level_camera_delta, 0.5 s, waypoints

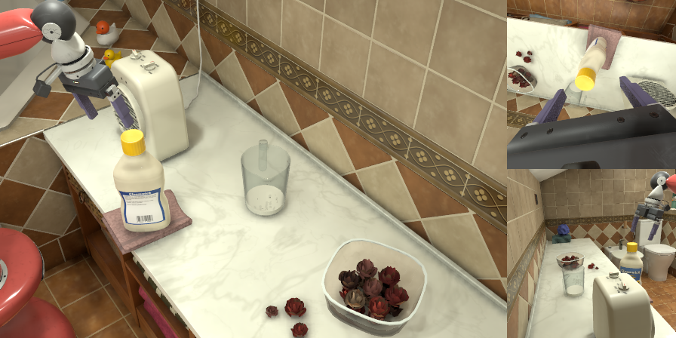R -299 669 945, 27 96 5, -81 20 55, 100. Camera 1004, 0 65 76, 100 0 0

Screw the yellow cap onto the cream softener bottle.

done
